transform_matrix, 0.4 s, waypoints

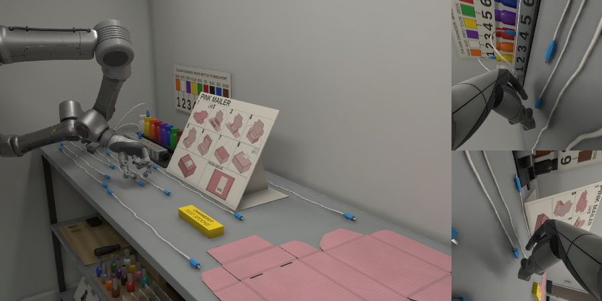R 553 -245 882, -2 -70 -71, 100 -3 0, 11, tips 17 31 122, 18 70 124, 7 47 80, -11 44 71. L 570 273 882, 2 71 -70, -100 3 0, 11, tips 16 -31 122, 18 -70 123, 7 -47 80, -11 -43 71. Base. Camera 27 -1536 1361, 53 80 -28, 83 -55 -1
right matrix: 0.023 1.000 -0.017 0.553 0.711 -0.028 -0.702 -0.245 -0.702 0.004 -0.712 0.882; gripper: 0.011; thumb: 0.017 0.031 0.122; index: 0.018 0.070 0.124; middle: 0.007 0.047 0.080; ring: -0.011 0.044 0.071
left matrix: -0.018 -1.000 0.021 0.570 -0.702 0.028 0.711 0.273 -0.712 -0.001 -0.703 0.882; gripper: 0.011; thumb: 0.016 -0.031 0.122; index: 0.018 -0.070 0.123; middle: 0.007 -0.047 0.080; ring: -0.011 -0.043 0.071
base: 0.000 0.000 0.000

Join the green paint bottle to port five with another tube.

right matrix: 0.001 1.000 0.000 0.555 0.511 0.000 -0.859 -0.246 -0.859 0.000 -0.511 0.852; thumb: 0.016 0.031 0.122
left matrix: -0.020 -0.999 0.030 0.569 -0.507 0.036 0.861 0.275 -0.862 0.002 -0.508 0.852; thumb: 0.016 -0.032 0.122; middle: 0.007 -0.048 0.079
